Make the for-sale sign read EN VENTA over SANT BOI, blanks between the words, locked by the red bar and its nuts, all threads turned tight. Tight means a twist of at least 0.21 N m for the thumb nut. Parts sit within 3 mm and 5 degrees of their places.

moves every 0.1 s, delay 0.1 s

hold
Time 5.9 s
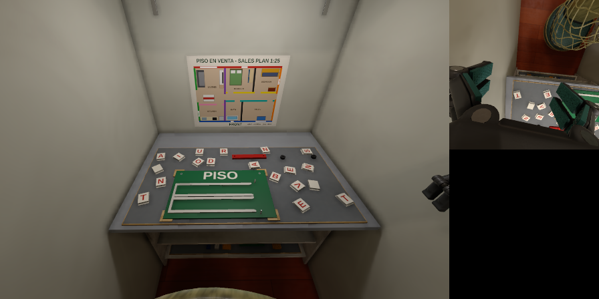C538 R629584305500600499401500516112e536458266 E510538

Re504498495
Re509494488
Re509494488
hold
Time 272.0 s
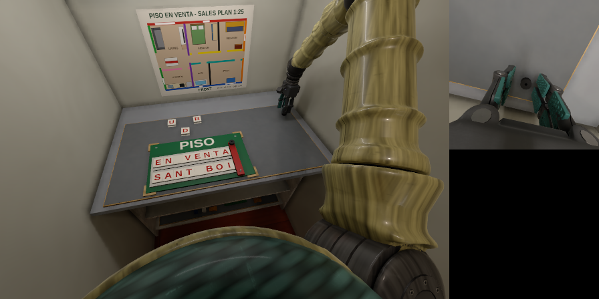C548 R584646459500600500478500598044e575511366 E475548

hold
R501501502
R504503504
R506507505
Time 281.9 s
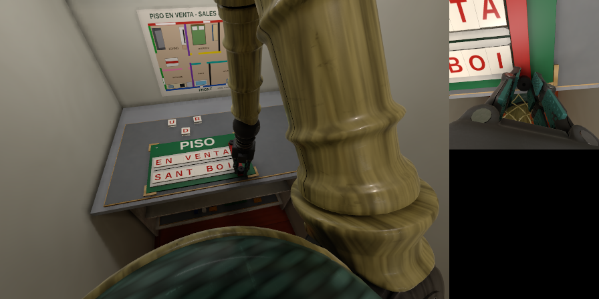C548 R516650356500600501599500484025e505475328 E475548

R499500500500500500510
R499500500500500500508
hold
hold
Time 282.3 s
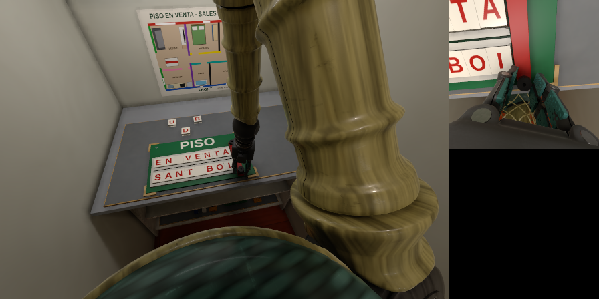C548 R516650356500600500599500484033e504475327 E475548

R500500499500492500500
R499501498499469500500
R498502499499449500500
R499501500500441500500
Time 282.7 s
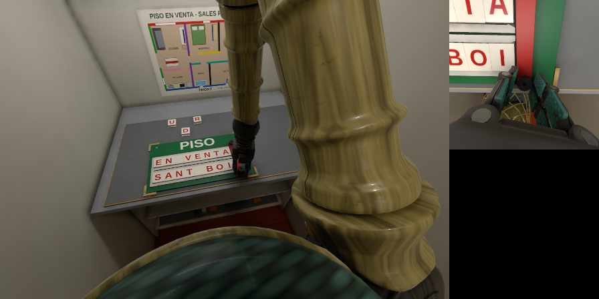C548 R516651356500600500599500514033e509475330 E475548

R500500500500441500500
R500500499500441500500
R500500499500440500500
R500500500500440500500
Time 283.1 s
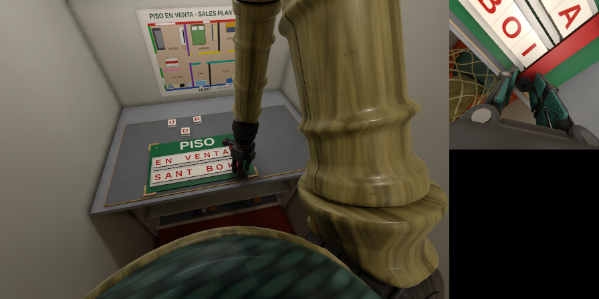C548 R515651356500600500551500586033e517474333 E475548

R501500500500441499500
R500500500500441499500
R500499499499441500500
R500499500499441500500e517500505
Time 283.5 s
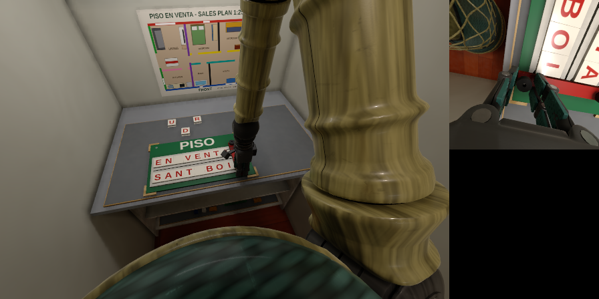C548 R515651356500600500465500594033e522474334 E475548

R501500500500441500500
R500501500500440499500
R500500500500440499500
R500500500499441499500e519501506
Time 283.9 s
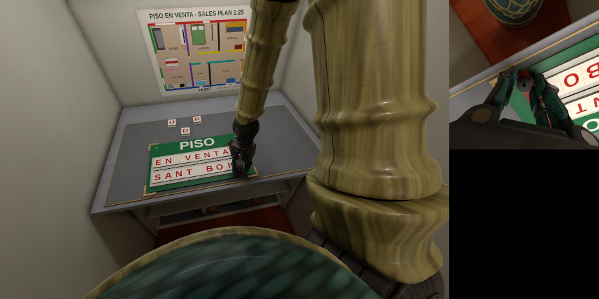C548 R515651356500600500405500531033e527474336 E475548

R500500500499441500500
R500500500499441500500
R500500500500441500500
R500500500500440500500
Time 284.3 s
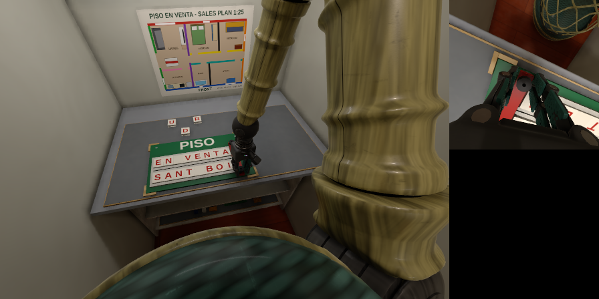C548 R515651356500600500416500446033e538475339 E475548

R500500499500440499500e540508511
R500500500499441499500e547511513
R500500500499441500500
R500500500499442500500e546516513
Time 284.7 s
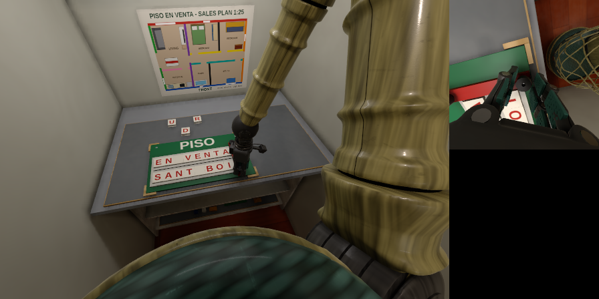C548 R515651356500600500490500401033e556480344 E475548

R500500499500443500500
R499500500500445500500e536516509
R499500500499449500486
R500500500499468500500
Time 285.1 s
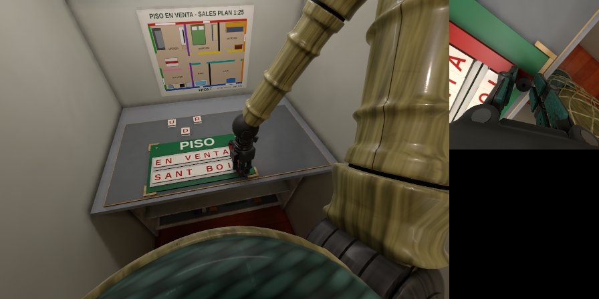C548 R515651356500600500567500426033e573487349 E475548

hold
hold
R499499499500504500500
R499499499501523500495e488494497
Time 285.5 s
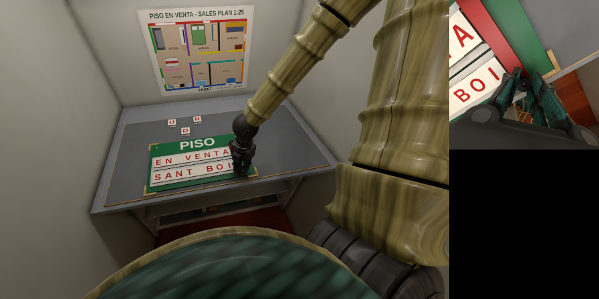C548 R516651356500600500580500439023e574487349 E475548

R499499499501543500500
R499499499501554500500
R499499499501557500500
R499499499501558500500
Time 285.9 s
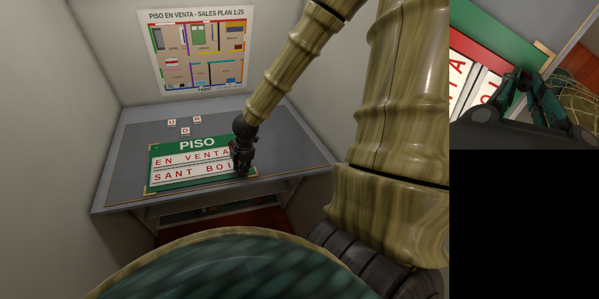C548 R515651356500600500528500404023e560481346 E475548

R500499500501559500500
R500499500501560500500e457487488
R500499500501560500500
R500499500501560500500
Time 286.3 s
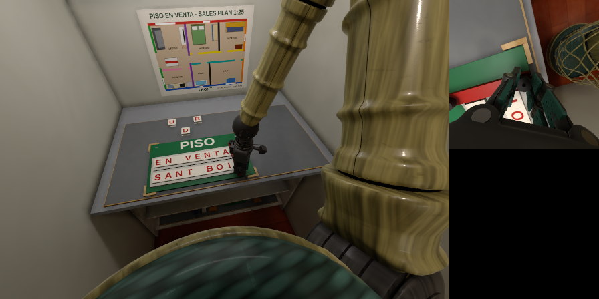C548 R516651356500600500444500417023e543476341 E475548

R500499500501560500500
R499498500501559500500
R499498499500559500500
R500498499500560500500
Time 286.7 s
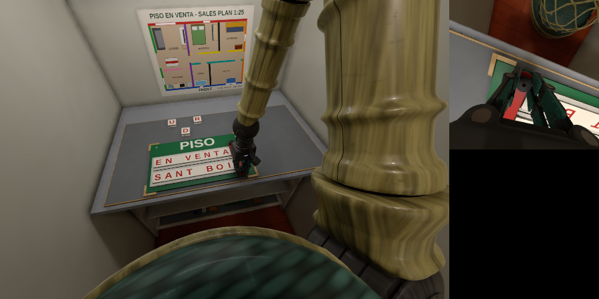C548 R515651356500600500400500492023e531475337 E475548

R499498499501560500500
R499498499501559500500
R499498499500559500500
R499498499500559500500
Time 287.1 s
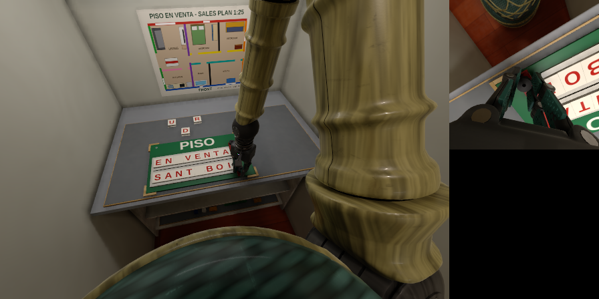C548 R515651356500600500431500573023e523474335 E475548

R499498499500560500500
R499498499500560500500
R499498499501559500500e490499495
R499498499501559500500
